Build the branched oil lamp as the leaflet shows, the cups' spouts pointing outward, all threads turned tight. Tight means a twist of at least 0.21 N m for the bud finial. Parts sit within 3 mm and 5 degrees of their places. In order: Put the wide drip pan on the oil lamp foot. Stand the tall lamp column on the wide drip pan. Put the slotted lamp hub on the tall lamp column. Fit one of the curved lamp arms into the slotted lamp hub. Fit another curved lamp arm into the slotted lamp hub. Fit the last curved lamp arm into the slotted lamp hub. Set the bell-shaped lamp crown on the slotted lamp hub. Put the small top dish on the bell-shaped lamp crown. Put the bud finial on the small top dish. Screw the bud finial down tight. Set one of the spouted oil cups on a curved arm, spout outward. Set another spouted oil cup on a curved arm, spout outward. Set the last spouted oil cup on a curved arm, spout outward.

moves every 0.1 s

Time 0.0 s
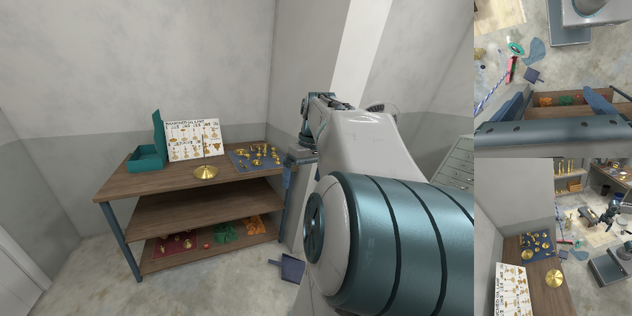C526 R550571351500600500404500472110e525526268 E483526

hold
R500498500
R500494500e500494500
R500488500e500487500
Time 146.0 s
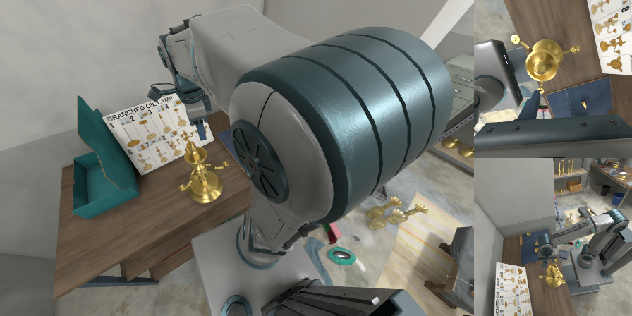C552 R471589348503600501469500595047e510516269 E475552

R538521547501504497500
R538524545501504496500
R538525545501504496500
R538526546501504497503
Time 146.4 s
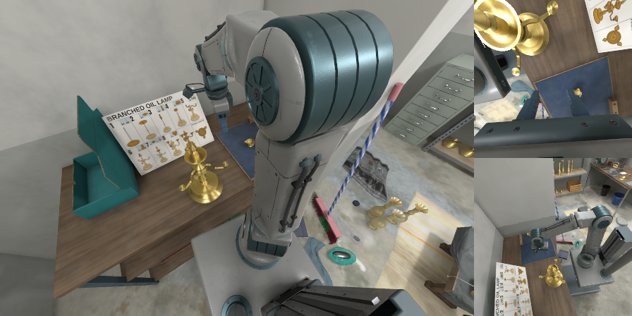C552 R488599367508600501475501597053e513516285 E475552

R537526546502503497500
R537525545502503496500
R537525545501504496500
R537525546501504497503e516514544
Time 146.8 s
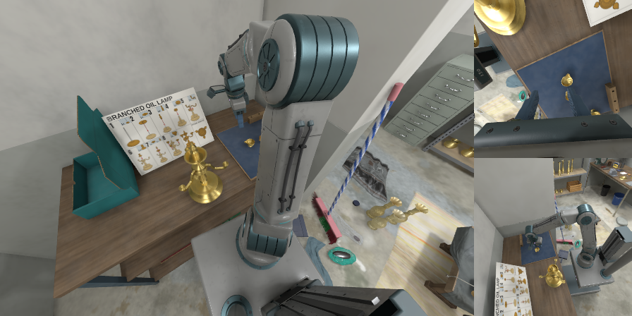C552 R504610386513599502481501598056e518520304 E475552

R538525546502504497500e517516543
R538525545502504497500
R537526545501504496500
R536526545501504496504
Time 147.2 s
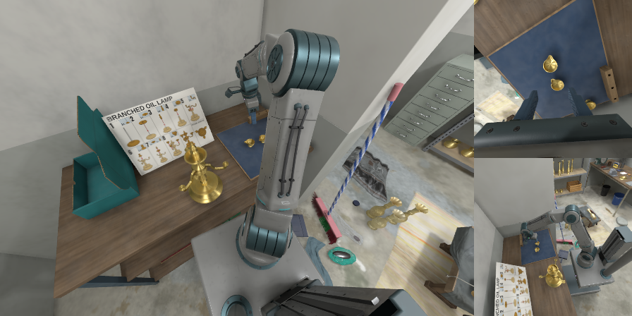C552 R520621405518598502486501599060e525528322 E475552

R537525546501504497500
R537525546501504497500
R538526546501503496500e513534539
R537526545502503496503e513537538
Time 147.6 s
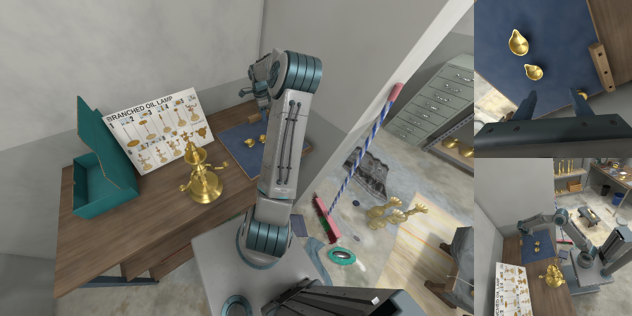C552 R537631424523597501492501600063e530541340 E475552

R537525545502504496500
R536525545501504496500
R535524544501504497500
R531521537501503497500
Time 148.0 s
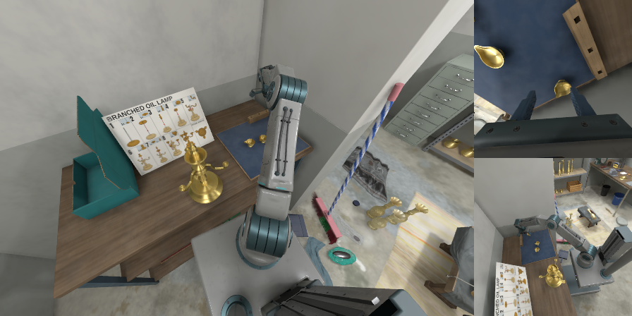C552 R551640440527596500497501600062e534561355 E475552

R522514526501502498500
R511508515
R503503506501500499500
hold
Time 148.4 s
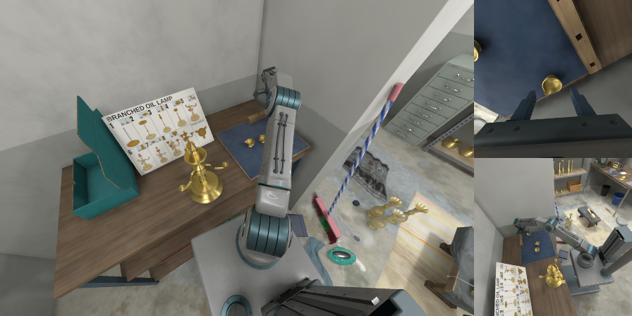C552 R557645448529596500499500600062e534572361 E475552

hold
hold
R504508500
R508517499
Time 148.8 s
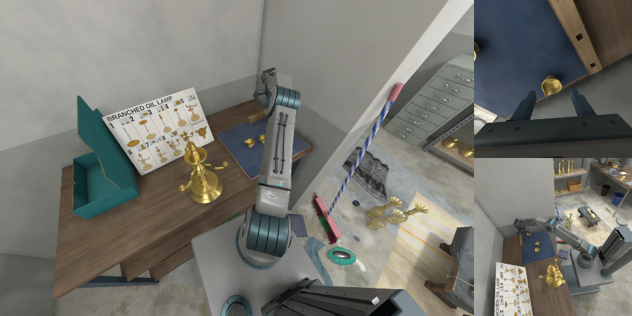C552 R557646448529596500499500600062e534572362 E475552

R512526498500501500500
R512530499
R510527499
R507521500
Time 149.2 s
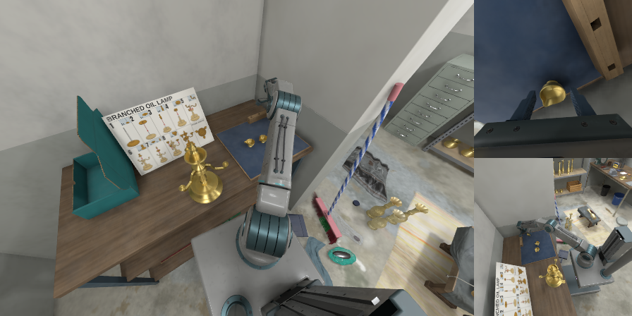C552 R562658447529596500500500600062e537576363 E475552

R504510500e506506501
R501503500
hold
R499500500500500500460
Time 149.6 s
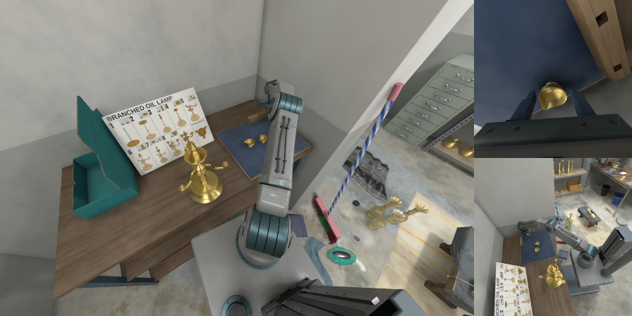C552 R563660447529596500500500600062e538578363 E475552

R499500500500500500460
R500500500500500500460
R500500500500500500490
R500500500500500500490
R500500500500500500490
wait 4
R500491500
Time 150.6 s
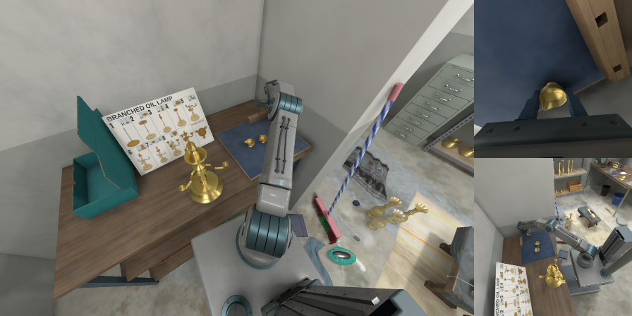C552 R563660447529596500500500600045e538578363 E475552

R499480498500499500500
R492468488500497500500
R483463475500496500500
R474466462500494500500
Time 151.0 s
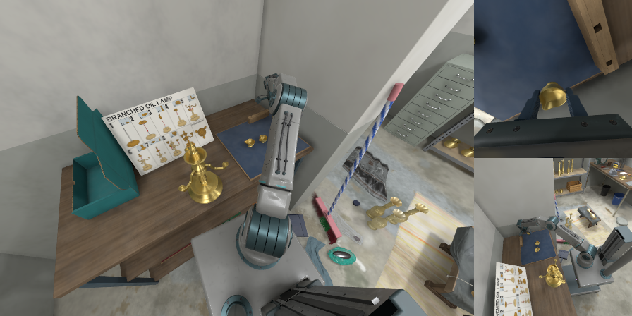C552 R559649442530596501496500600045e537566357 E475552

R469475453500492500500
R467480450499491500500e492448460
R466480449499491500500
R467481450499492501500
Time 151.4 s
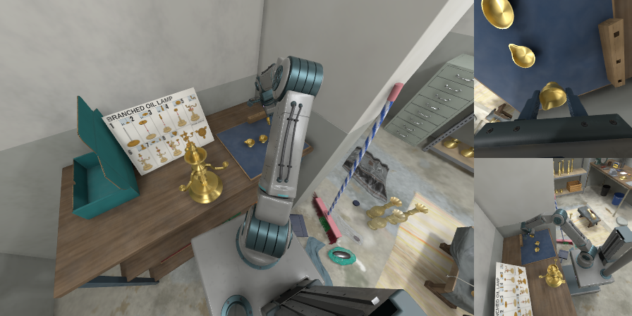C552 R546639422530595505484500599045e532543341 E475552

R467481450499492501500
R467481450499491500500
R467480449500491500500
R466480449500491500500
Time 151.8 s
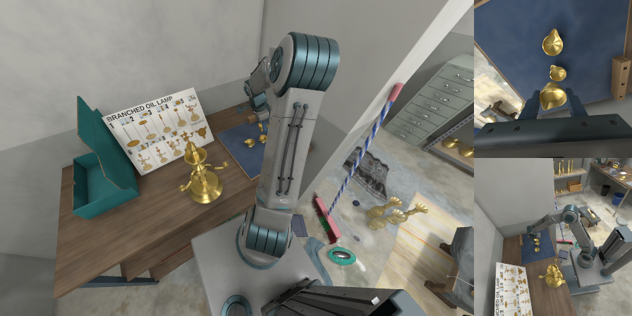C552 R532631401528596509471499596045e525528322 E475552

R466481450499491500500
R467481451499491500500
R467481450499492500500
R467480450499492500500
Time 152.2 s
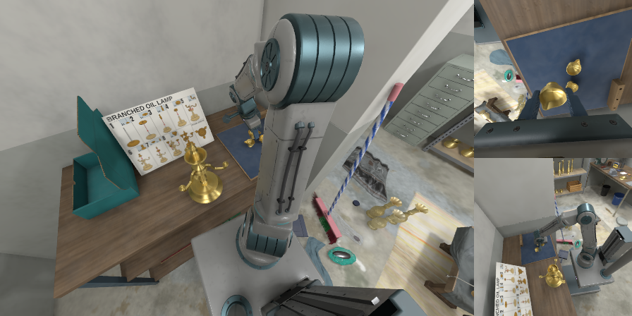C552 R517623379527595513459499591045e518519300 E475552

R467480450499491500500
R467481450499491500500
R467482450499491500500
R466486451499491500500e488502445
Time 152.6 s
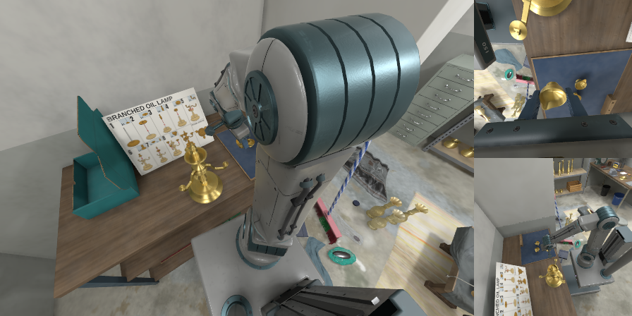C552 R505616361526595515449500586045e512516276 E475552

R468492454500492500500
R476498465500494500500
R484500477499496501500
R492501490
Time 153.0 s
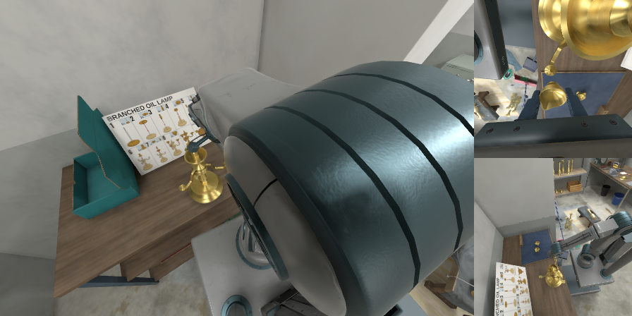C552 R492613343524595518440499580045e509518260 E475552

R497500497499499500500
hold
hold
hold
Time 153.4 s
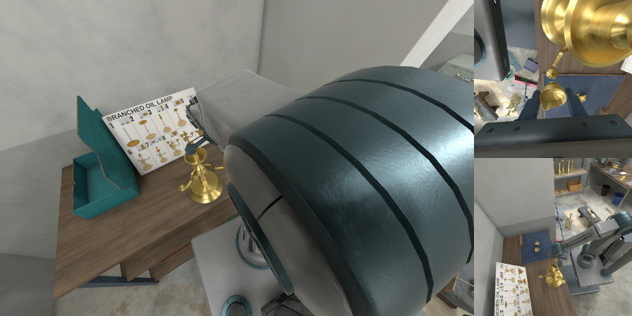C552 R491613342523596518439500579045e509518259 E475552

R494501497
R490502494
R491502495
R495503497
